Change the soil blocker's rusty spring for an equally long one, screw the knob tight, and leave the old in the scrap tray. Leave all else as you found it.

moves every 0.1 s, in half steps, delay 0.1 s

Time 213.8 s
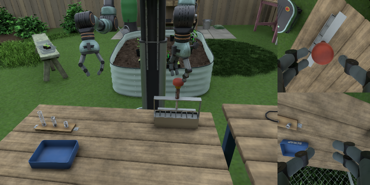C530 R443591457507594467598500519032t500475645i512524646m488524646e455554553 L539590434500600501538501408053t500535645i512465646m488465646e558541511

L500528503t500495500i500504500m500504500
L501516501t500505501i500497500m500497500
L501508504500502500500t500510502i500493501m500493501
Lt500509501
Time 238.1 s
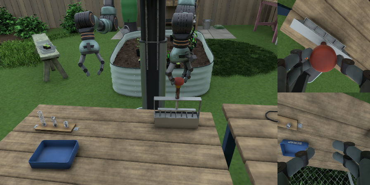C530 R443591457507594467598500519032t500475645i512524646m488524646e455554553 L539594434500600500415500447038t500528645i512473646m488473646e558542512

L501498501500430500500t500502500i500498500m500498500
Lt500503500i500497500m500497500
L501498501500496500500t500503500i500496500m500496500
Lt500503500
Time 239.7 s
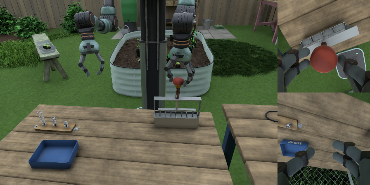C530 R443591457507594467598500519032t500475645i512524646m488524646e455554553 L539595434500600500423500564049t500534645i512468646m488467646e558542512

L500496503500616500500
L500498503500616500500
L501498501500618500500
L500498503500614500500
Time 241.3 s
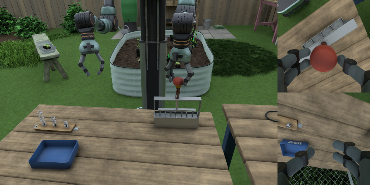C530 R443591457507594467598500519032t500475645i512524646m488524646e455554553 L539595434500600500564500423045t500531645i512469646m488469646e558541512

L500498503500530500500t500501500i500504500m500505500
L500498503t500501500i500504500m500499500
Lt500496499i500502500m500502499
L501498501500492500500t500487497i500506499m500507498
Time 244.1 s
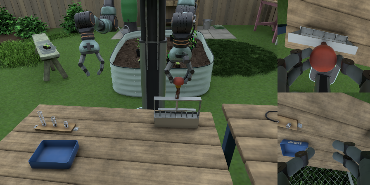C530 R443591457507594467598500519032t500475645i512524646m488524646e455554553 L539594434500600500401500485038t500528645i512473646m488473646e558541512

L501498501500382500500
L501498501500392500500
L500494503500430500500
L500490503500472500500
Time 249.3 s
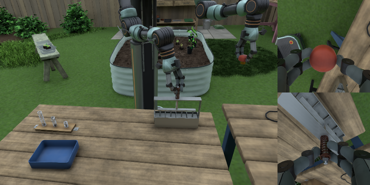C530 R538606434526594477568500574011t500486646i512514647m488514647e489554520 L628588475500600500515500401037t500528645i512473646m488473646e597541549

Rt500508496i500495497m500494497
R499498501t500512494i500493496m500492496
Rt500511495
Ri500492497m500492497
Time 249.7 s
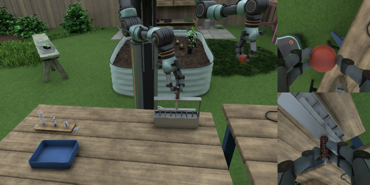C530 R538606434526594477568500574009t500487645i512513647m488513646e489554520 L628588475500600500515500401037t500528645i512473646m488473646e597541549

hold
hold
R499470501
R499440501
R499414501
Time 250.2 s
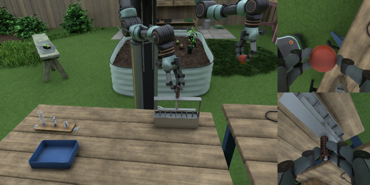C530 R538602434526594477568500574008t500487645i512512646m488513646e489554520 L628588475500600500515500401037t500528645i512473646m488473646e597541549

R493404501500502500500
R461424491501514501500
R423460480503528503500
R399486473504536501500
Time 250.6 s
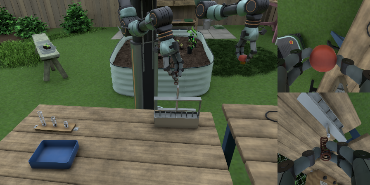C530 R533586433523594476572500569008t500488645i512512646m488513646e488553518 L628588475500600500515500401037t500528645i512473646m488473646e597541549

R394498471506538500500
R392508471504540501500
R396518473506540503500
R404536476504536501500
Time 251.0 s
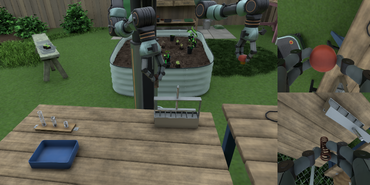C530 R510587427515595473589499546008t500488645i512512646m488513646e472552513 L627588475500600500515500401037t500528645i512473646m488473646e597541549

R416554479501532501500
R427576482500526503500
R441586485499520501500
R451594489499518501500
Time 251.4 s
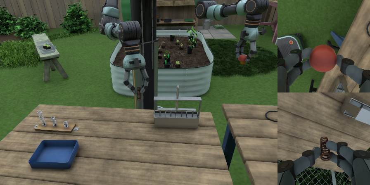C530 R493600422508596473596499526008t500488645i512512646m488513646e461551512 L628588475500600500515500401037t500528645i512473646m488473646e597541549

R456594492499518501500
R462586492499516501500
R465578492499514501500
R472562494499512501500
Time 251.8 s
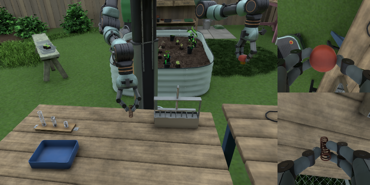C530 R484620419504596472599500514008t500488645i512512646m488513646e460551513 L628588475500600500515500401037t500528645i512473646m488473646e597541549

R477548497499510501500
R487528498
Lt500484496i500515495m500514496
hold
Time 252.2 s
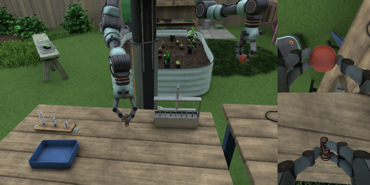C530 R480629418502596471600500509008t500488645i512512646m488513646e462550510 L628588475500600500515500401037t500528645i512473646m488473646e597541549

hold
hold
hold
B503494496
B509482489
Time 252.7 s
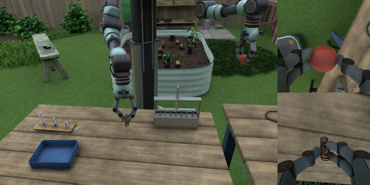C530 R480629418502596471600500509008t500488645i512512646m488513646e462550510 L628588475500600500515500401038t500529646i512474646m488474646e597541549

B516469481
B522458475
B527449469
B529443465
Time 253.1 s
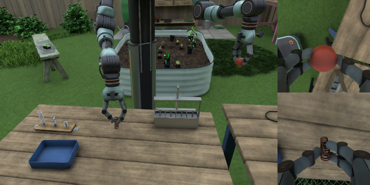C530 R465628412500596470600501504008t500488645i512512646m488513646e451549503 L615588462500600499510499401038t500529646i512474646m488474646e588541535

B529442464
B528444466
B525449468
B522456472
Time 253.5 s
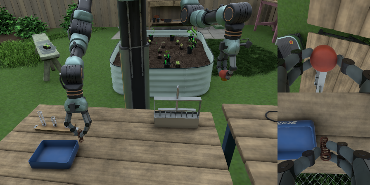C530 R430629396498596471600500494008t500488645i512512646m488513646e426550491 L584588431501600500500500400038t500529646i512474646m488474646e565541509

B516468479
B511479487
hold
hold
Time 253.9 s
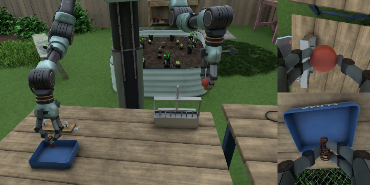C530 R406629390497596471599500488008t500488645i512512646m488513646e409550484 L562588414501600500494500400038t500529646i512474646m488474646e549541493

hold
hold
hold
hold
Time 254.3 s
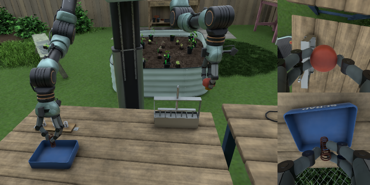C530 R408628391496596471599501488008t500488645i512512646m488513646e409550484 L565588416500600500494500400038t500529646i512474646m488474646e550541493

hold
hold
hold
hold
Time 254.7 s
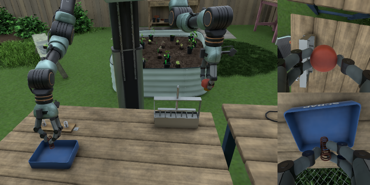C530 R407629390496596471599500488008t500488645i512512646m488513646e409550484 L563588414500600500494500400038t500529646i512474646m488474646e549541493

R501500504
R500520503
R501542504499502499500
R501550504
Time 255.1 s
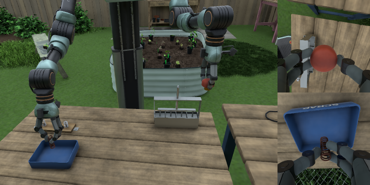C530 R407630390496596471599500488008t500488645i512512646m488513646e410550483 L563588415500600500494500400038t500529646i512474646m488474646e549541493

R500546503
R501536501 Lt500482495i500513496m500512497
R503524503t500507498i500494498m500493498
R501510504t500502499i500498499m500498499
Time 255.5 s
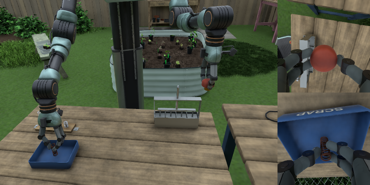C530 R407641391496596471599500487008t500488645i512512646m488513646e413548479 L563588415500600500494500400038t500529646i512474646m488474646e549541493

R499502504t500499500i500501500m500501500
Rt500498500i500502500m500502500
Rt500498500i500503500m500503500
hold
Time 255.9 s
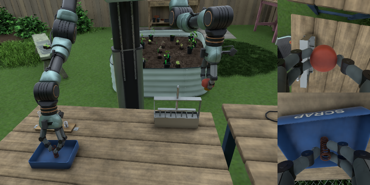C530 R407642391496595471599500487012t500486645i512514647m488514647e414547478 L563588415500600500494500400038t500529646i512474646m488474646e549541493

hold
Rt500499500i500501500
Rt500498500i500501500
Ri500501500
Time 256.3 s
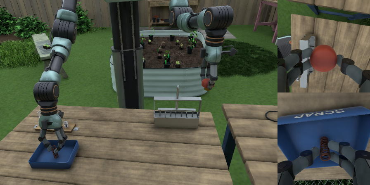C530 R407642391496595471599500487015t500484645i512516646m488516646e414547478 L563588415500600500494500400038t500529646i512474646m488474646e549541493

hold
Rt500499500m500501500
hold
R501494501t500496500i500504500m500505500
R501476501t500493500i500507500m500507500
R500454506i500507500
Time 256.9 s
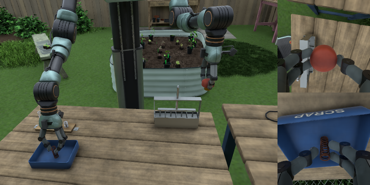C530 R407642390496595471599500487019t500482645i512517646m488518647e414547478 L563588415500600500494500400038t500529646i512474646m488474646e549541493

R494442525500506500500
R489440544500514500500t500498500
R482452570499524501500
R476474596497532500500
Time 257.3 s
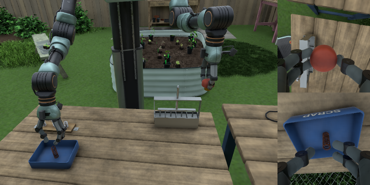C530 R406632395495595471598500482031t500475645i512524647m488523647e408551488 L563588415500600500494500400038t500529646i512474646m488474646e549541493

R471488614496540501500
R471492617496540501500
R473492610499538501500
R474492600499534501500
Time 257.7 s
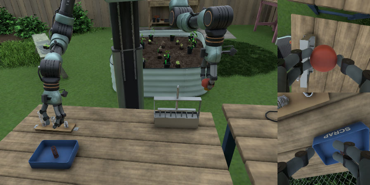C530 R400628416486595470591500458032t500475645i512524647m488524647e398554510 L563588415500600500494500400038t500529646i512474646m488474646e549541493

R477492586499532501500
R480494572499526501500
R483494561499522501500
R488496548499516501500
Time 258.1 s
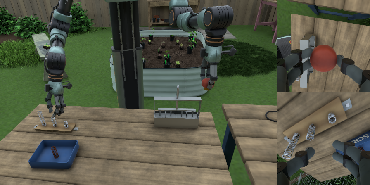C530 R395627434479594473579500439032t500475645i512524647m488524647e390551525 L563588415500600500494500400038t500529646i512474646m488474646e549541493

R492496532500510500500
hold
R500498503
hold
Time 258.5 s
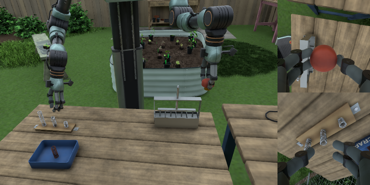C530 R394626441477594475574500433032t500475645i512524647m488524647e387549530 L563588415500600500494500400038t500529646i512474646m488474646e549541493

R501500501t500501500i500498500m500498500
R496514501t500503500
R490532498t500501500i500499500m500499500
R487546496t500503500i500498500m500498500
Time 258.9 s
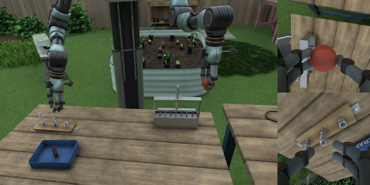C530 R393627441477594475574500433030t500476645i512523647m488523647e388549529 L563588415500600500494500400038t500529646i512474646m488474646e549541493

R486548491t500501500
R489542491i500499500m500499500
R493532493t500505499i500496499m500496499
R494520497t500504500i500496500m500496500
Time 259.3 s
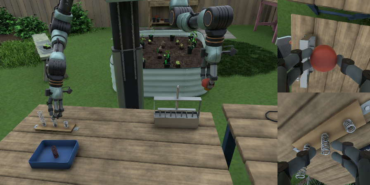C530 R390637439477594475574500433026t500478645i512521646m488521646e392552526 L563588415500600500494500400038t500529646i512474646m488474646e549541493

Rt500503499i500497499m500497499
Rt500499501i500500501m500500501
Rt500501500i500499500m500499500
Rt500499501i500501501m500501501
Rt500505500i500495500m500495500
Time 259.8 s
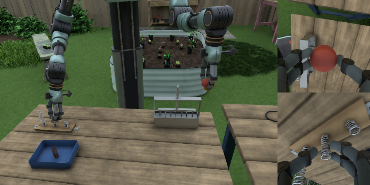C530 R390640438477594475574500433020t500481645i512518646m488518646e393552525 L563588415500600500494500400038t500529646i512474646m488474646e549541493

R501498501
Rt500505500i500495500m500495500
Rt500505500i500495500m500495500
Rt500499500i500495500m500499500
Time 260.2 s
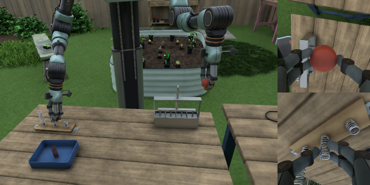C530 R390640438477594475574500433013t500485646i512514647m488515647e393552525 L563588415500600500494500400038t500529646i512474646m488474646e549541493

Rt500499500i500495500
Rt500503499i500499499m500497499
Rt500509497i500498498m500494498
Rt500511496i500497498
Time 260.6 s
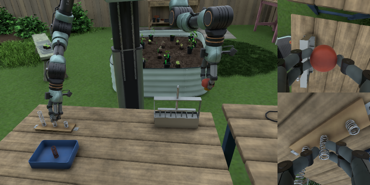C530 R390640438477594475574500433011t500485646i512511647m488514647e393552525 L563588415500600500494500400038t500529646i512474646m488474646e549541493

Rt500509497m500493498
Ri500495498m500492497
hold
Ri500494498m500491497
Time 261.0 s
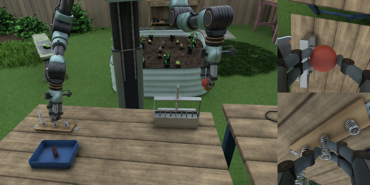C530 R390640438477594475574500433009t500487645i512512646m488514647e393552525 L563588415500600500494500400038t500529646i512474646m488474646e549541493

Rt500508497
R501478501
R503452500t500509496
R526436489500488500500
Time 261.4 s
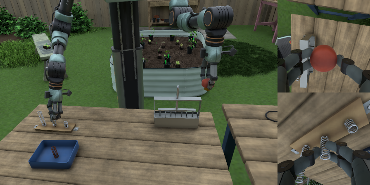C530 R390637438477594475574500433009t500487645i512511646m488514647e392552525 L563588415500600500494500400038t500529646i512474646m488474646e549541493

R556432471503472500500
R581434458506460500500t500510496i500494498m500490496
R594436448506454500500
R597438448506452500500
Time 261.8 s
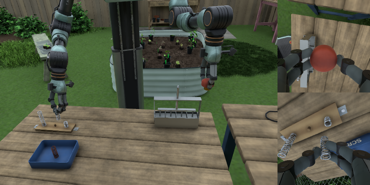C530 R402624431483595473587502450009t500487645i512511646m488514647e393552524 L563588415500600500494500400038t500529646i512474646m488474646e549541493

R597440448504452499500i500493497
R597438448504450499500
R596440449506452500500
R599438447506450500500
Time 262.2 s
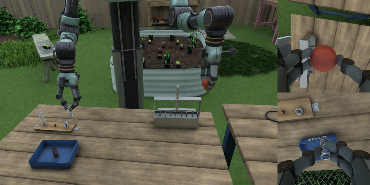C530 R423612420493596472599502483008t500487645i512511646m488514647e405557515 L563588415500600500494500400038t500529646i512474646m488474646e549541493

R599440447506450500500
R597438448506452500500
R597440448506452500500
R593440449504452499500
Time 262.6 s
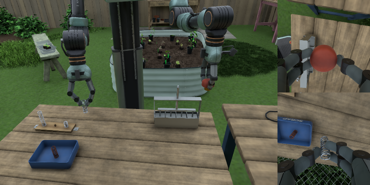C530 R443599408502597475598502518008t500487645i512511646m488514647e422558501 L563588415500600500494500400038t500529646i512474646m488474646e549541493

R586446453504456499500
R577450459504460499500
R564458466504468499500
R551466473503474500500
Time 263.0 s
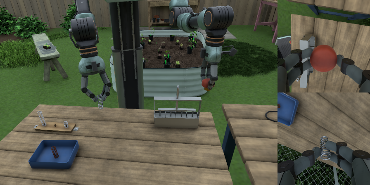C530 R461589398510598481588501547008t500487645i512511646m488514647e437553486 L563588415500600500494500400038t500529646i512474646m488474646e549541493

R541472480503480500500
R526482489500486500500
R509492497
R500498503
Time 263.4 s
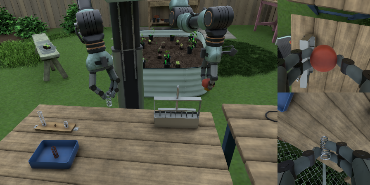C530 R468584394512598483581500558008t500487645i512511646m488514647e444548479 L563588415500600500494500400038t500529646i512474646m488474646e549541493

hold
hold
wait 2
R499500501
hold
